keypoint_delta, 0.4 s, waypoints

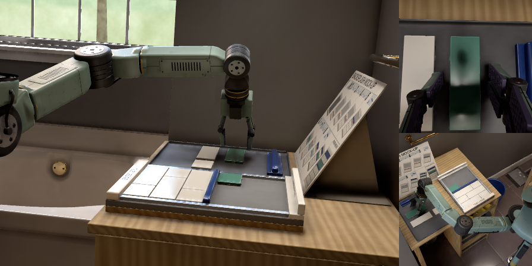R 123 305 1505, 9 91 41, 99 -4 -13, 61. Base. Camera 360, 1 19 98, 100 -7 0

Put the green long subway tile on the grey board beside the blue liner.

R501527502500499501500498501
